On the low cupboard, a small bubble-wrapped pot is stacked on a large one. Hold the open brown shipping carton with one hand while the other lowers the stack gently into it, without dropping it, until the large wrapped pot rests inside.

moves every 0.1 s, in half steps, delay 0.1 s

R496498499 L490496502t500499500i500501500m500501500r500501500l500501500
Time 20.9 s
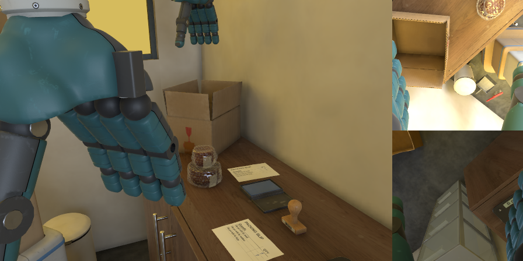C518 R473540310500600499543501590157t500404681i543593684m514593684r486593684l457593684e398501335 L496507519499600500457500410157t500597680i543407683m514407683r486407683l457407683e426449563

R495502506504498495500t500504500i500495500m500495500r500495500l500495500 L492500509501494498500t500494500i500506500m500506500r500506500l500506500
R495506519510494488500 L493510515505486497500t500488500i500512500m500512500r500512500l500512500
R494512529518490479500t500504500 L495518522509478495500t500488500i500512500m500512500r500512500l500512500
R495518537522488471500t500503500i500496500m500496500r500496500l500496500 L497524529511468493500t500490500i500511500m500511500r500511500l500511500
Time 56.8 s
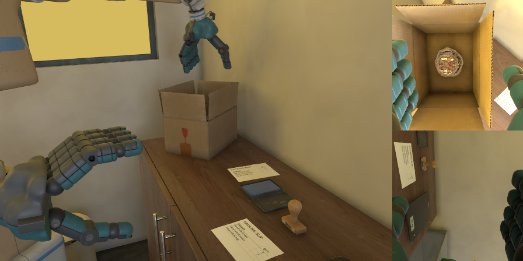C518 R465563369586513549511401506146t500412681i543584683m514584683r486584683l457584683e332550372 L510530559518593532586501449133t500581681i543422684m514422684r486422684l457422684e421458567

hold
hold
hold
hold
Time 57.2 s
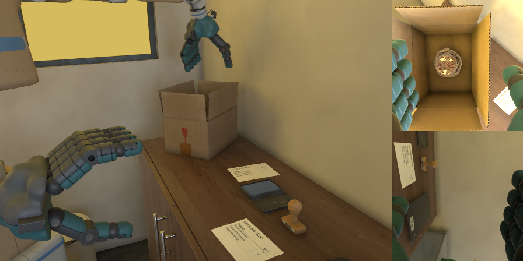C518 R464563369586513549511401506146t500412681i543584683m514584683r486584683l457584683e332550371 L510530559518593533586501449133t500581681i543422684m514422684r486422684l457422684e421458567

hold
hold
hold
hold
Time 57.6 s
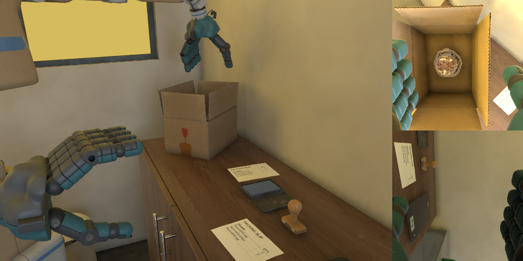C518 R464563369586513549511401506146t500412681i543584683m514584683r486584683l457584683e332550371 L510530559518593533586501449133t500581681i543422684m514422684r486422684l457422684e421458567

hold
hold
hold
hold
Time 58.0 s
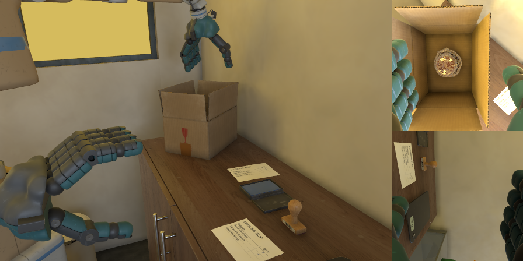C518 R464563369586513549511401506146t500412681i543584683m514584683r486584683l457584683e332550371 L510530559518593533586501449133t500581681i543422684m514422684r486422684l457422684e421458567

done
